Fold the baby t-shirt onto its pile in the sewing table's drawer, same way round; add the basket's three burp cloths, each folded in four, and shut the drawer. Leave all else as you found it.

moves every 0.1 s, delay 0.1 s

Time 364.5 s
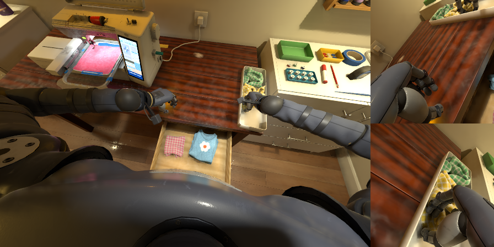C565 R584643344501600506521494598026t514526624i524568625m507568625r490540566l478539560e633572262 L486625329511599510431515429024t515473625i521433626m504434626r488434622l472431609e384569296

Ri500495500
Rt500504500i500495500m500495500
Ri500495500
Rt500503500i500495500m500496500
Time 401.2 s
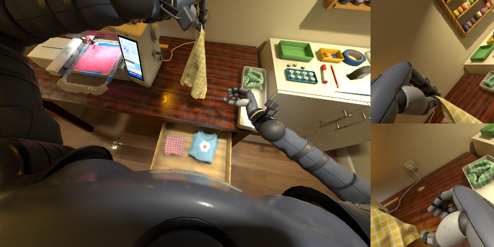C565 R550612338420534549552500585034t515522624i521571625m504571625r487572622l473574609e628593233 L515554357535585539443552436000t515458625i521449626m506451626r488453621l472451609e404538319

hold
hold
hold
hold
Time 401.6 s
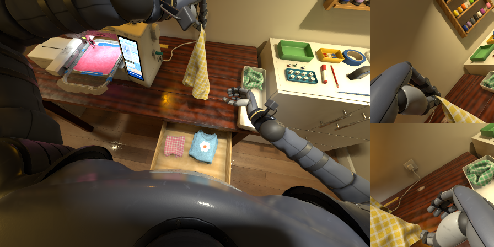C565 R550612338420534549552500585034t515522624i521571625m504571625r487572622l473574609e628593233 L515554357535585539443552436000t515458625i521449626m506451626r488453621l472451609e404538319

hold
hold
hold
hold
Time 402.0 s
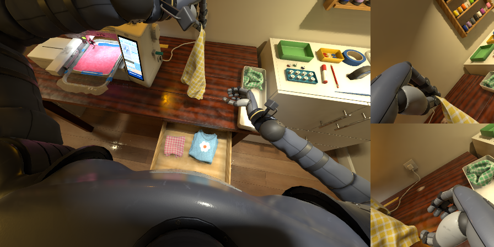C565 R550612338420534549552500585034t515522624i521571625m504571625r487572622l473574609e628593233 L515554357535585539443552436000t515458625i521449626m506451626r488453621l472451609e404538319

hold
hold
hold
hold
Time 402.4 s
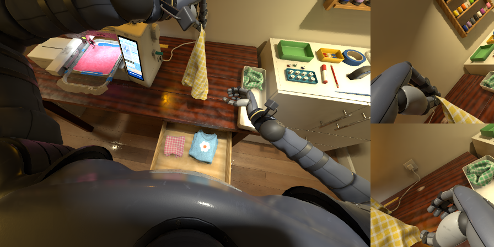C565 R550612338420534549552500585034t515522624i521571625m504571625r487572622l473574609e628593233 L515554357535585539443552436000t515458625i521449626m506451626r488453621l472451609e404538319

hold
hold
hold
hold
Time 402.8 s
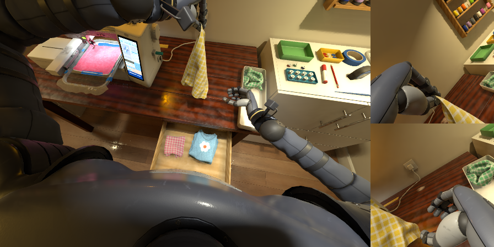C565 R550612338420534549552500585034t515522624i521571625m504571625r487572622l473574609e628593233 L515554357535585539443552436000t515458625i521449626m506451626r488453621l472451609e404538319

hold
hold
hold
hold
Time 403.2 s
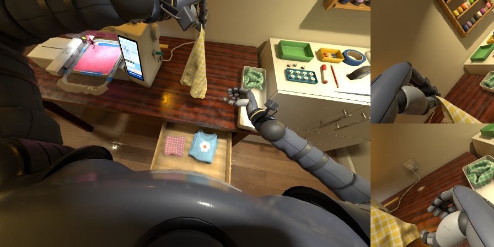C565 R550612338420534549552500585034t515522624i521571625m504571625r487572622l473574609e628593233 L515554357535585539443552436000t515458625i521449626m506451626r488453621l472451609e404538319

hold
hold
hold
hold
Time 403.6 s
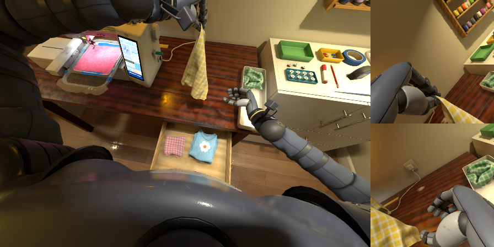C565 R550612338420534549552500585034t515522624i521571625m504571625r487572622l473574609e628593233 L515554357535585539443552436000t515458625i521449626m506451626r488453621l472451609e404538319

hold
hold
hold
hold
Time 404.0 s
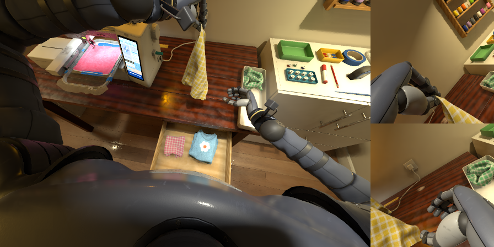C565 R550612338420534549552500585034t515522624i521571625m504571625r487572622l473574609e628593233 L515554357535585539443552436000t515458625i521449626m506451626r488453621l472451609e404538319

hold
hold
hold
hold
